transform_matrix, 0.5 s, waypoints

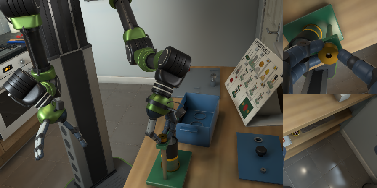R 456 -357 213, 67 -24 -71, 1 -95 32, 126, tips 0 -75 146, 12 74 147, -12 74 147. L 645 -115 203, 1 1 -100, -3 -100 -1, 18, tips 0 18 143, 12 -16 145, -12 -18 146. Base. Camera 1102 -579 707, -67 58 -47, 69 72 -9
right matrix: 0.746 0.006 0.665 0.456 0.218 -0.947 -0.236 -0.357 0.629 0.321 -0.708 0.213; gripper: 0.126; thumb: 0.000 -0.075 0.146; index: 0.012 0.074 0.147; middle: -0.012 0.074 0.147
left matrix: 1.000 -0.030 0.010 0.645 -0.030 -1.000 0.007 -0.115 0.010 -0.007 -1.000 0.203; gripper: 0.018; thumb: 0.000 0.018 0.143; index: 0.012 -0.016 0.145; middle: -0.012 -0.018 0.146
base: 0.000 0.000 0.000

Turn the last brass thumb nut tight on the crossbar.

right matrix: 0.746 0.006 0.666 0.455 0.218 -0.947 -0.236 -0.357 0.629 0.321 -0.708 0.213
left matrix: 0.903 -0.429 0.002 0.643 -0.429 -0.903 -0.008 -0.116 0.005 0.006 -1.000 0.203; gripper: 0.023; thumb: 0.000 0.020 0.144; index: 0.012 -0.019 0.146; middle: -0.012 -0.020 0.146
